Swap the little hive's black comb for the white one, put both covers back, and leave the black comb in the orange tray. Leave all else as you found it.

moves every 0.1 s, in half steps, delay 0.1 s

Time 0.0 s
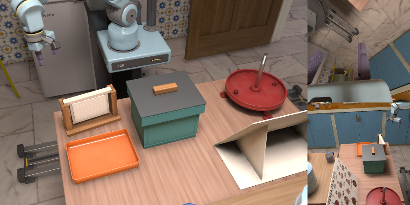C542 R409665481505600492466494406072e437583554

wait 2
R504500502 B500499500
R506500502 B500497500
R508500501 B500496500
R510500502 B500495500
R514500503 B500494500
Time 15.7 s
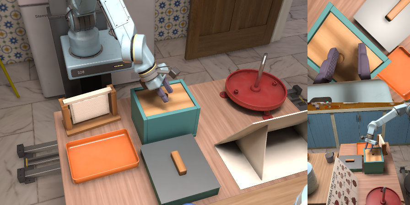C542 R518670443552583482470499405040e454595518

R492496542504478502500
R493498527502486501500
R497500514502492501500
hold
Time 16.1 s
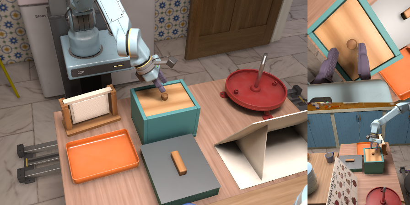C542 R516669453554584492486500401040e450591520

hold
hold
R504512500
R509526499
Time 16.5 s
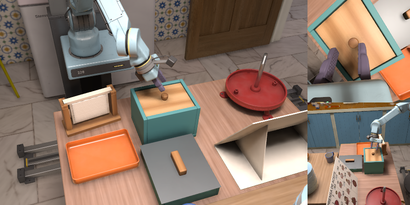C542 R516669453554584493488500401040e450592520

R511538500
R509540499
R506538500
R503534503
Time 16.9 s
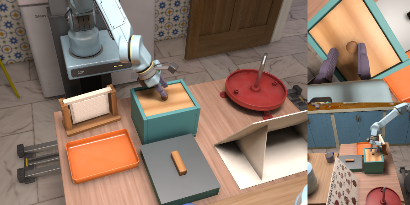C542 R518677453554584493488500401040e451595517

R500524504
R500514506
hold
hold
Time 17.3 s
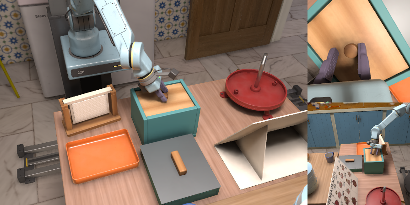C542 R518681454554584493488500401040e451596516

hold
R500500500500500500478
hold
hold
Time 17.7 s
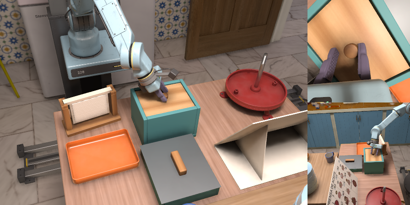C542 R518681454554584493488500401036e451596516

hold
hold
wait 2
R500500500500500500490
hold
